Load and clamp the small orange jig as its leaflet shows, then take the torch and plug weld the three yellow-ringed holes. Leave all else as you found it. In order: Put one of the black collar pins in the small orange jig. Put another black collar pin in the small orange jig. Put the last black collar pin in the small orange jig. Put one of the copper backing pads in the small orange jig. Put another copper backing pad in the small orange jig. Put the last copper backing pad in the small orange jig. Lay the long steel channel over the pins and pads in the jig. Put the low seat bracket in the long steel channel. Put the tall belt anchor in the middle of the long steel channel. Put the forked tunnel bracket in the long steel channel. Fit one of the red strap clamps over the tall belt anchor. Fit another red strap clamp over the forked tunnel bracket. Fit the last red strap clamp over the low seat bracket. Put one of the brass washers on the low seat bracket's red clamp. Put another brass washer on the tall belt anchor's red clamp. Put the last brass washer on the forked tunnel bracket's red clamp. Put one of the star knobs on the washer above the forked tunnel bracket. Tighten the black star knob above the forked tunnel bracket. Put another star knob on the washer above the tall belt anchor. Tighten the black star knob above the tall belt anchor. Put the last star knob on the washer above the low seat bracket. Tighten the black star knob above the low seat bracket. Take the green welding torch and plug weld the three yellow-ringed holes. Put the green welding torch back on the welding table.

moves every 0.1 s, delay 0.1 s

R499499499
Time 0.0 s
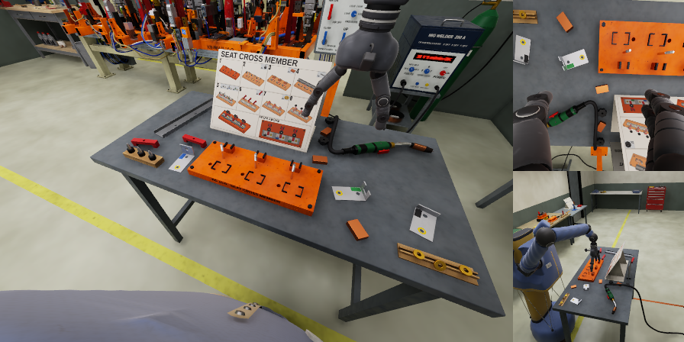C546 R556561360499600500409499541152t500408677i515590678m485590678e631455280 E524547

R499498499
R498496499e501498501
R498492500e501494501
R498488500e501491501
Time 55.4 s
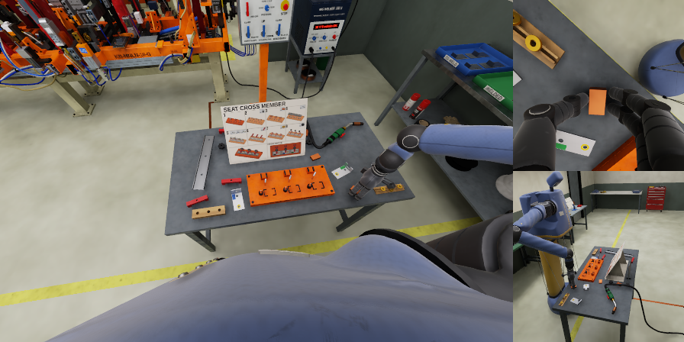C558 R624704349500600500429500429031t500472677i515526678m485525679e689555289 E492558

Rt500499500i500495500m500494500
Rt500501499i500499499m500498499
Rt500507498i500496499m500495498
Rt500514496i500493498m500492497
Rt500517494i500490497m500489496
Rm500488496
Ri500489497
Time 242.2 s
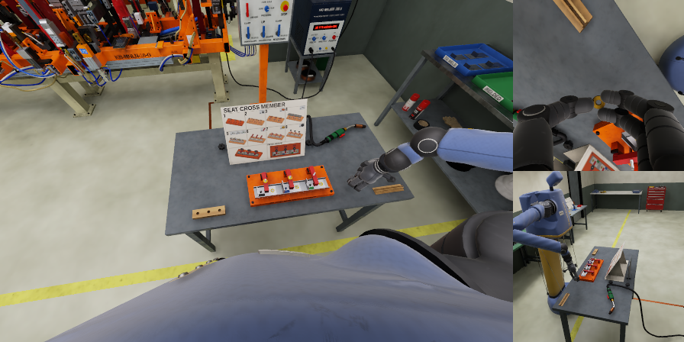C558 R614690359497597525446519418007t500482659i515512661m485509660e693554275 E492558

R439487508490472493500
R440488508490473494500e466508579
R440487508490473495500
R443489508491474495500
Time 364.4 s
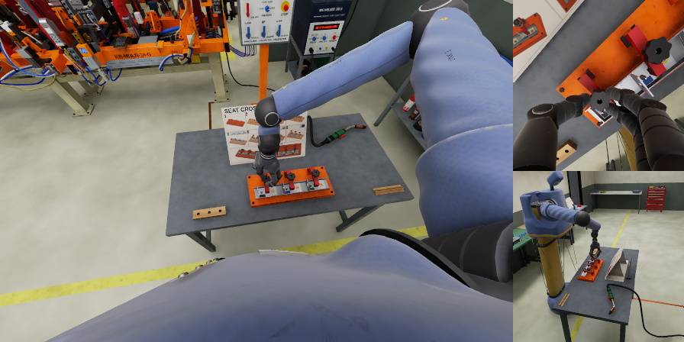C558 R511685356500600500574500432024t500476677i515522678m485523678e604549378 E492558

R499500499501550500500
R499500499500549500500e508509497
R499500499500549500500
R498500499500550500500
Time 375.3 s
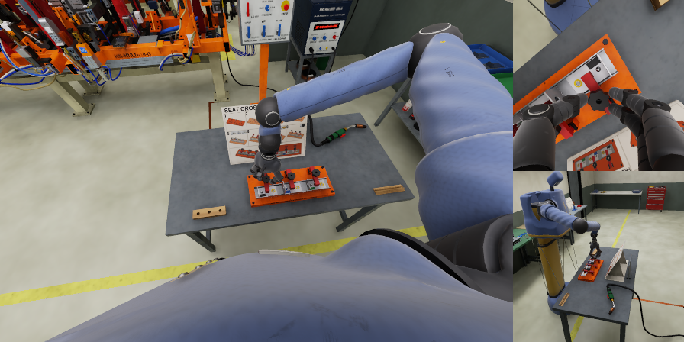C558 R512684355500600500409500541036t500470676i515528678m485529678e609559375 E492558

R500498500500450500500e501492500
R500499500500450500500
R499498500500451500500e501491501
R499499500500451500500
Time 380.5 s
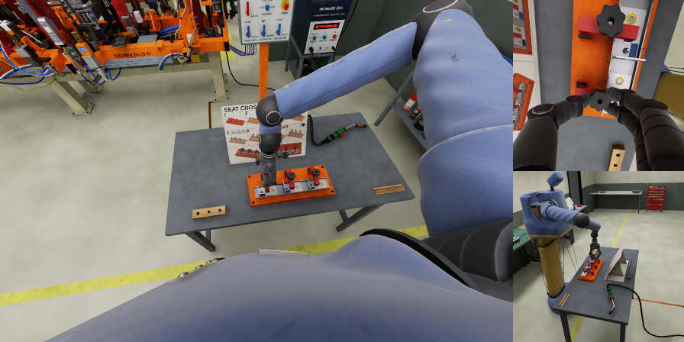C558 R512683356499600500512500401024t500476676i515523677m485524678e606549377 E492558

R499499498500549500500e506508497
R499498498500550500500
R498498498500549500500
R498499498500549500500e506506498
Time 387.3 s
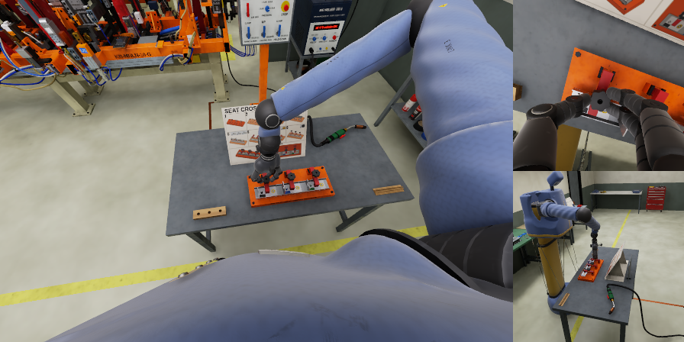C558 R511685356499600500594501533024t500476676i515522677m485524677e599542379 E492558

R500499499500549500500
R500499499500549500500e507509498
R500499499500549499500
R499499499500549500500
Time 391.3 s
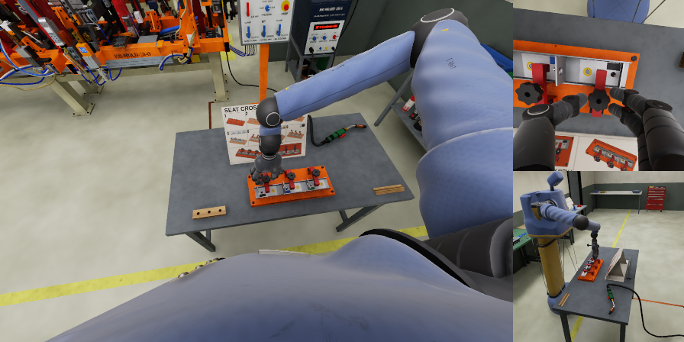C558 R512685356500600500404500473036t500470677i515529678m485528677e607553377 E492558

R498499499501450500500e498493501
R498499499500450500500
R498499500500450500500m500500501e499492501
R499498500500450500500
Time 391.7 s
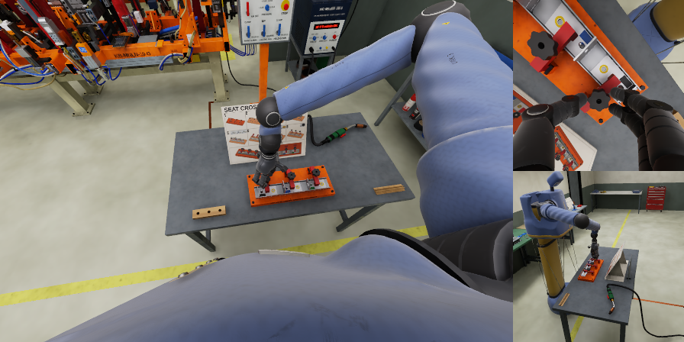C558 R512684356500600500445500416037t500469677i515529678m485529677e605550377 E492558

R499499499500451500500e498492501
R499499499500451500500
R498499499501450500500e497491501
R498499499500450500500
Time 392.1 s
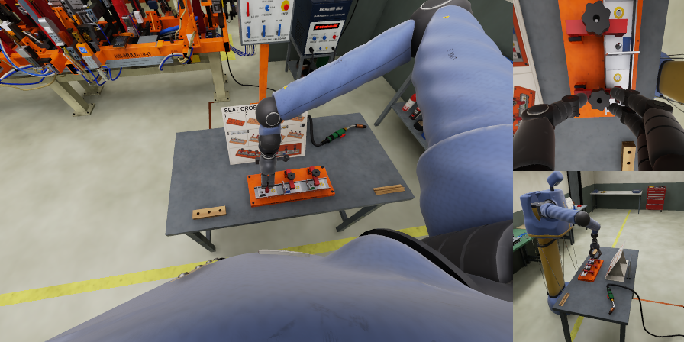C558 R512685356500600500514500401037t500469677i515529678m485530678e603547378 E492558

R498498499500451500500e496492501
R499499498500451500500
R499499498500450500500e496491501
R498498499500450500500
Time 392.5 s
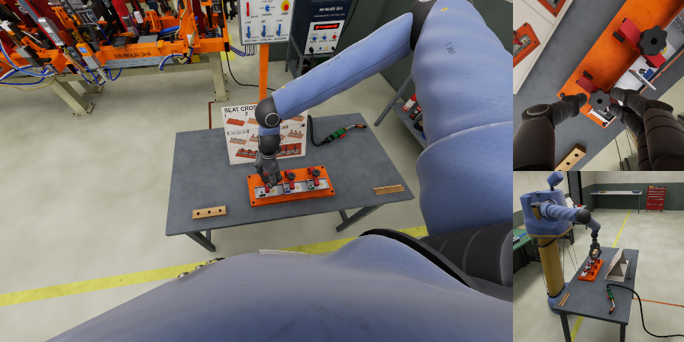C558 R511685356500600500576500435037t500469677i515529678m485529678e601543379 E492558

R498498499500450500500
R499499498500450500500e496491501
R499499498500450500500
R499499498500451501500
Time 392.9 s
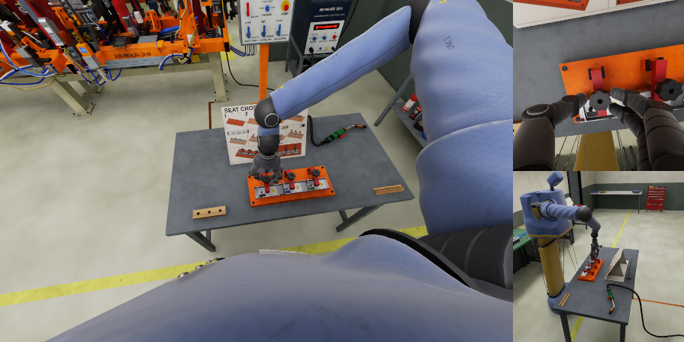C558 R511685356500600500600500503037t500469677i515529678m485529678e597540380 E492558

R500499498500451501500e498492499
R500498498500450500500
R500498498500450500500
R499498498500451500500e497492500
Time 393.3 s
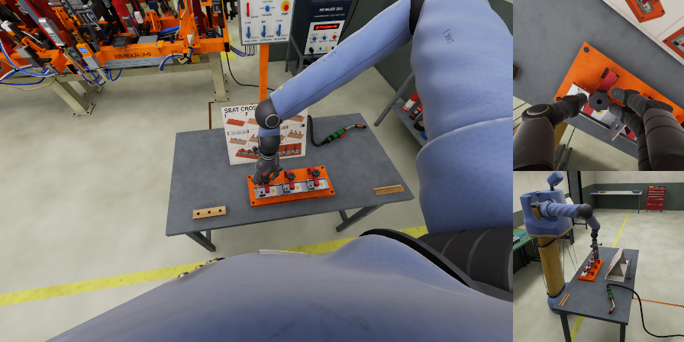C558 R511685356500600500573500568037t500469677i515529678m485529678e595535380 E492558

R500499498500453500500
R500499498500468500500
hold
hold
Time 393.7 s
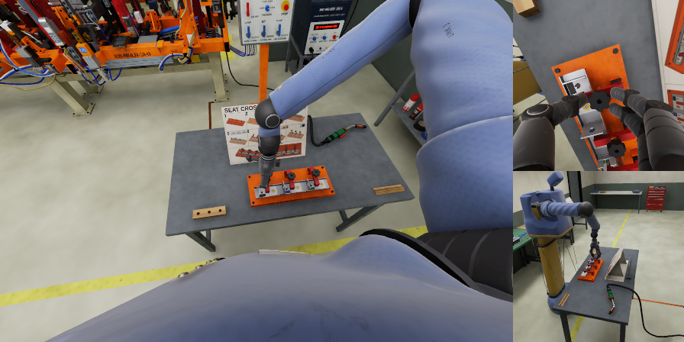C558 R511685355500600500519500598037t500469677i515529678m485529678e593532380 E492558

hold
R499499499500501500500t500505500i500496501m500494500
R499499499500502500500e507508499
R499499498500504500500t500505500i500496500m500494500e512514498
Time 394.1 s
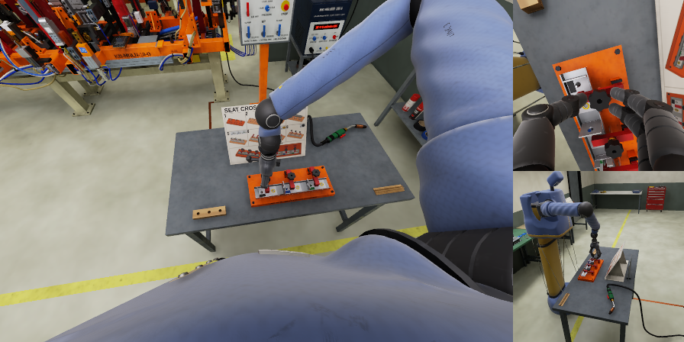C558 R511685355500600500518500598036t500470677i515529678m485529678e593532380 E492558

R499499498500508500500t500505500i500494500m500494500e512515498
R499499499500514500500t500499500i500494500m500499500
R498498500501522500500t500503499i500497499m500496498
R498499499501533499500t500511496i500493497m500490496
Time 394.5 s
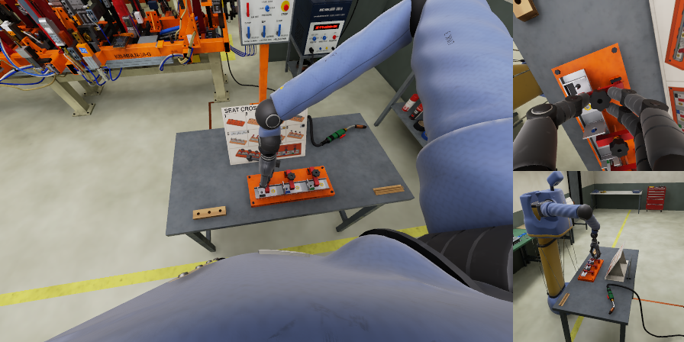C558 R511685355499600500529501596028t500474677i515524679m485525679e596537380 E492558

R499499499500543500500t500520492i500489495m500484494
R499499499500549500500t500521492i500487495m500483494
R499498500500550500500i500486495m500482494e508509498
R499498500500549500500
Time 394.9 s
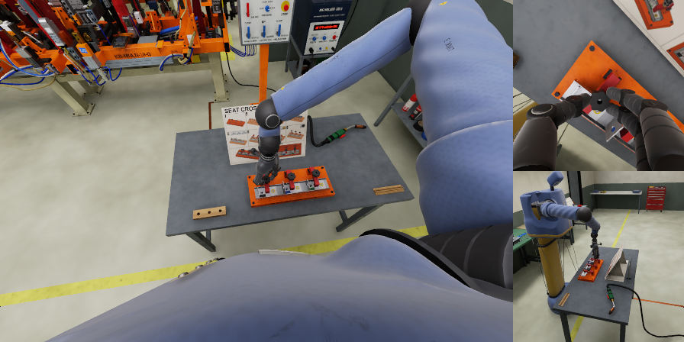C558 R511686355500600500577500564024t500476676i515522678m485524678e599542379 E492558

R499498500500549500500
R500498499500549500500e509509497
R499498499500550500500
R499498499500549499500
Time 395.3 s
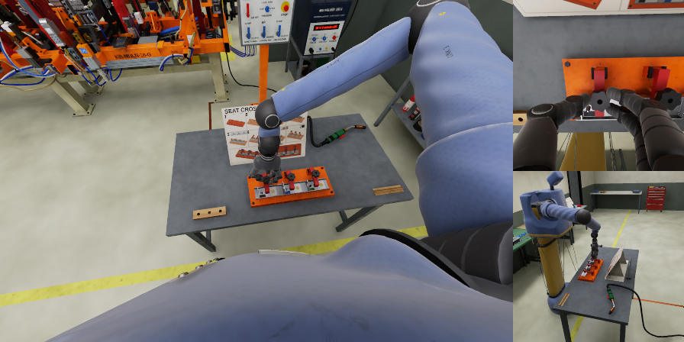C558 R511686356499600500600501498024t500476676i515522678m485524678e601545379 E492558

R500498499500549499500
R500498499500549500500
R500498499500550500500e509506498
R500498498500550500500
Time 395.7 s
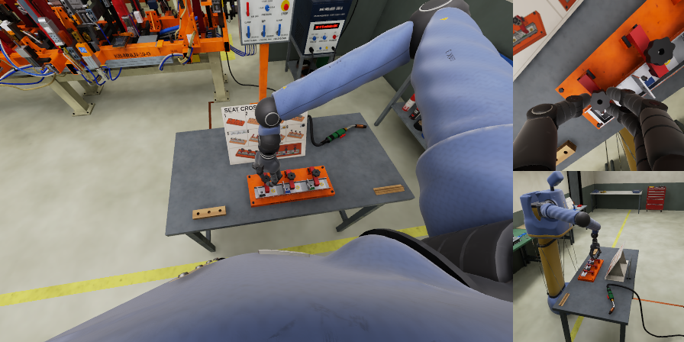C558 R512685356500600500574500433024t500476676i515522678m485524678e604549377 E492558

R499498498500549500500
R499498498500549500500e508508497
R499498498500549499500
R499498498500548499500
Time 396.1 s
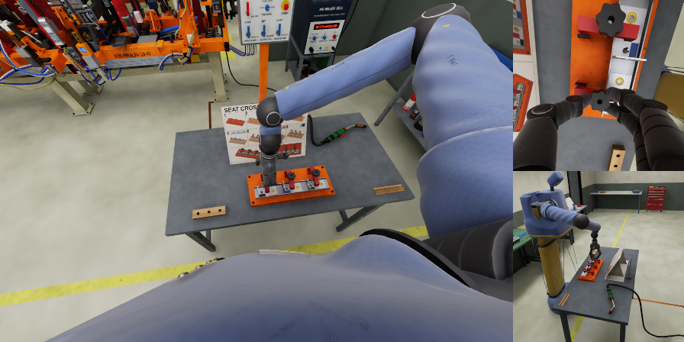C558 R512685356499600500512500401024t500476676i515522678m485523678e606551377 E492558

R499498498500548500500e507506497
R499498498500548500500e502497499
R499498498500548500500
R498498498500549500500e505504498
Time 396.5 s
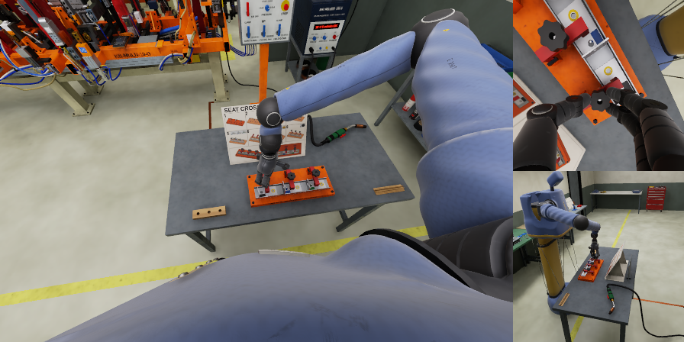C558 R512685356500600500445499417024t500476676i515522678m485523678e607553376 E492558

R498498498500549500500
R498498498500549500500
R498498498500549500500e506508497
R498498498500550500500
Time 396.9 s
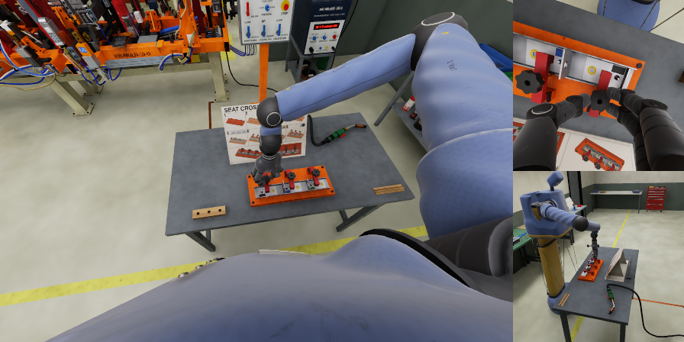C558 R512685356499600500404499473024t500476676i515522678m485523678e608555376 E492558

R498498498500550499500
R498498499500549500500e504507497
R498498499500549500500
R498498499500549500500
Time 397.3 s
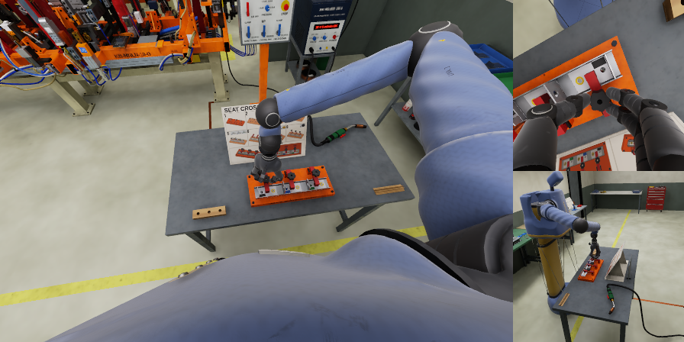C558 R512685355500600500410500543024t500476676i515522677m485523678e609559375 E492558

R498498499500547500500e504508497
R498498499500530500500
R498498499500512500500
hold
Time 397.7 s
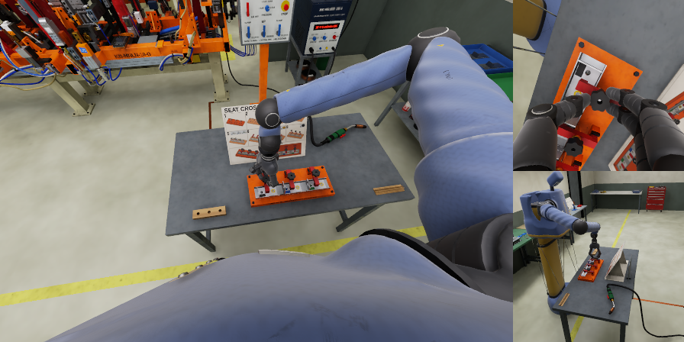C558 R512685355500600500450500586024t500476676i515522677m485524678e609562375 E492558

hold
R499498499500499500500t500515495i500491497m500487496
R499498499500496500500t500505498i500497499m500495499
R499498499500490500500t500499500i500501500m500501500
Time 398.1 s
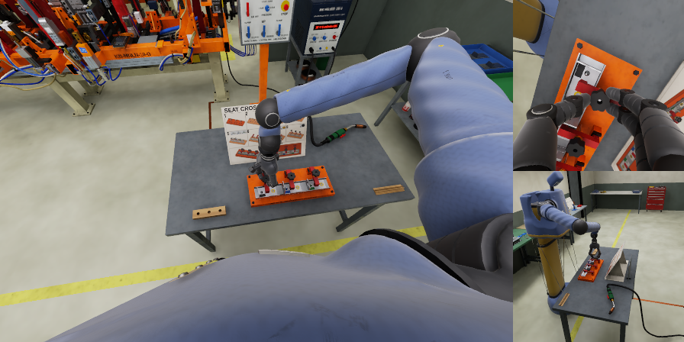C558 R512685355500600500450500587024t500476676i515522677m485524678e609562375 E492558

R499499499501483500500t500498500i500502500m500502500
R500499499501470500500t500497500i500503500m500504500e502494500
R500499499500459500500t500496500i500504500m500505500
R500498500500453500500t500496500i500505500m500505500
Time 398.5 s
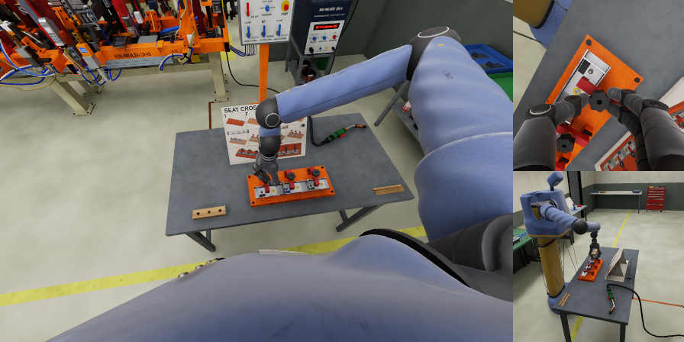C558 R512685355500600500429499571030t500473676i515524678m485526679e609560375 E492558

R500499500500452500500t500497500m500502500e501492500
R500499500500451500500t500499500
R500499500500451500500
R500498500500452500500e501493500
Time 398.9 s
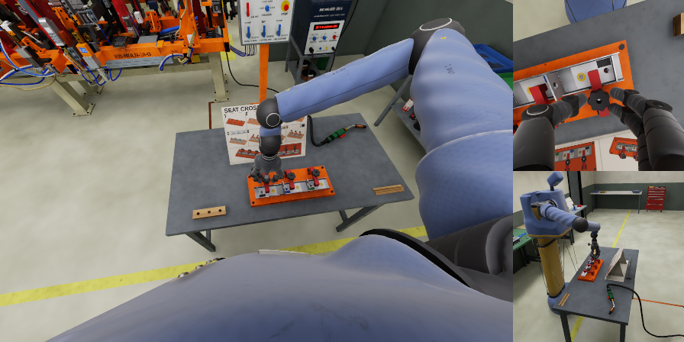C558 R512685356499600500400499508038t500469677i515529678m485530679e608557376 E492558

R499498500500452500500
R499499499501451500500
R498499500501451500500e497492501
R499499500500452500500
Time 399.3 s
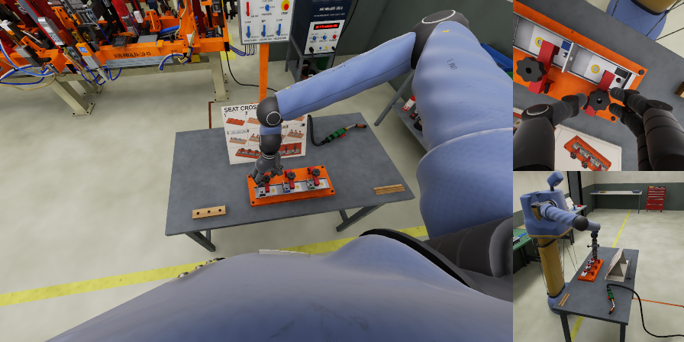C558 R512684356499600500419499442038t500469677i515529678m485530679e608554376 E492558

R498498500500452499500
R499499499500453500500
R498498499500467500500e499493501
R499499499500486500500
